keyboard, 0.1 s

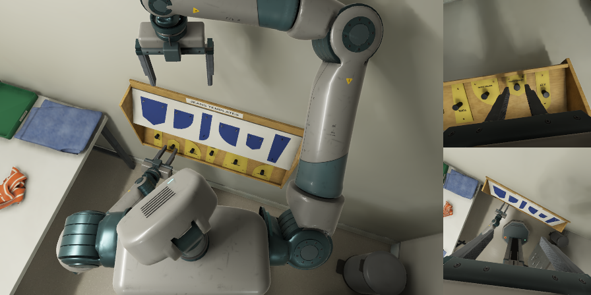R -100 642 456, 0 100 0, 100 0 1, 128. L -243 1358 567, 28 47 84, -95 0 32, 42. Camera 2142, 0 92 39, 100 0 0

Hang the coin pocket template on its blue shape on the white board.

L> d1 f2 w3
